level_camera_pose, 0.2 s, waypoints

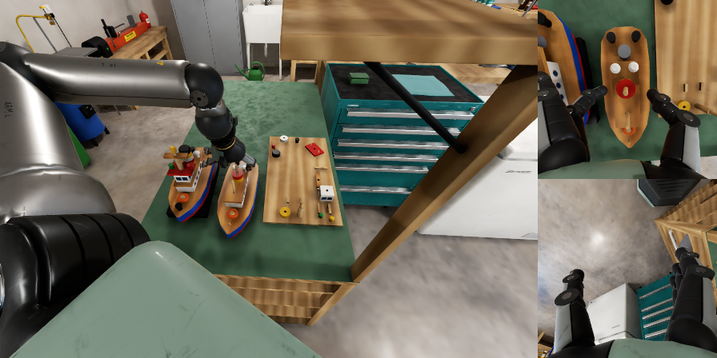R 509 331 -19, 0 100 0, -84 -1 54, 126, tips 0 -75 145, 23 74 147, 0 74 147, -23 74 147. L -102 465 471, 5 93 37, 98 3 -21, 58, tips 0 38 145, 23 -102 130, 0 -37 147, -23 -103 129. Base. Head 33 48. Camera 1465, 0 75 66, 100 0 0
R627583245500600500416499554126t500500500i500500500m500500500r500500500 L474616368505593537598503479058t500500500i500500500m500500500r500500500 B500500500 E500500

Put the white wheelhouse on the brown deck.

L481608367504595530598502481058t500501500i500499499r500501501
